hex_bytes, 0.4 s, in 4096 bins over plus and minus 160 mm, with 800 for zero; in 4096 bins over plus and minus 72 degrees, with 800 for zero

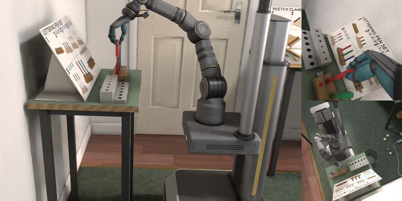R -133 298 1432, -4 100 -2, -87 -4 -49, 7, tips 12 28 104, 17 47 106, 3 48 105. Base. Camera 472, 1 37 93, 100 -4 0

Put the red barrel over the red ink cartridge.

8057F59267FD80D68AFFF800800800800800800800800800800800800
